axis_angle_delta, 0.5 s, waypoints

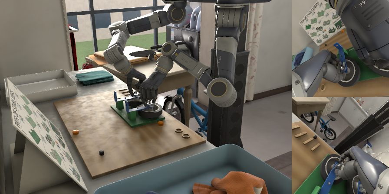R 381 -65 84, 0 0 -100, -99 -15 0, 15, tips 15 26 125, 15 67 125, 6 44 74, -10 41 66, -22 39 59. L 381 74 85, 0 0 -100, -97 -22 0, 15, tips 15 -26 125, 15 -67 125, 6 -43 74, -10 -40 66, -21 -39 59. Base. Camera 876 1076 555, -40 -84 -37, -90 44 -3

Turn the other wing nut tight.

right position: 0.1 0.0 0.0; rotation: -0.01 0.00 -1.00 21.2; gripper: 0.8; thumb: 0.1 0.8 -0.2; index: 0.1 -0.4 -0.1; middle: 0.0 0.0 -0.1; ring: 0.0 0.0 0.0; little: 0.0 0.0 0.0
left position: 0.0 0.0 0.0; rotation: -0.01 0.00 -1.00 20.9; gripper: 0.6; thumb: 0.1 -0.8 -0.2; index: 0.1 0.7 -0.2; middle: 0.0 0.0 -0.2; ring: 0.0 0.0 -0.2; little: 0.0 0.0 -0.1
base: 0.0 0.0 0.0
